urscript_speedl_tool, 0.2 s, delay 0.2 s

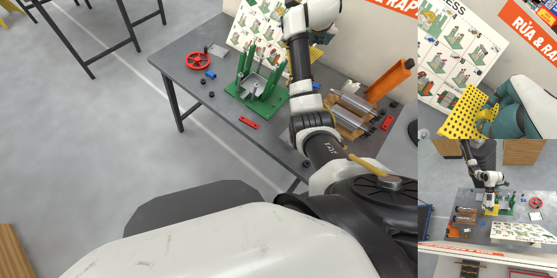R 367 428 601, 7 99 9, 71 -12 70, 5, tips 16 33 124, 16 60 125, 6 45 63, -10 43 56, -22 42 51. Base. Camera 637, 0 89 46, 100 0 0

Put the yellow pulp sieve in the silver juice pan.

speedl(in_tool([-0.001, 0.001, 0.001, 0.00, 0.00, 0.00]), a=5)
rq_move(255)
set_thumb([0.000, 0.000, 0.000])
set_index([0.000, 0.000, 0.000])
set_middle([0.000, 0.000, 0.000])
set_ring([0.000, 0.000, 0.000])
set_little([0.000, 0.000, 0.000])
set_base([0.000, 0.002, 0.00])
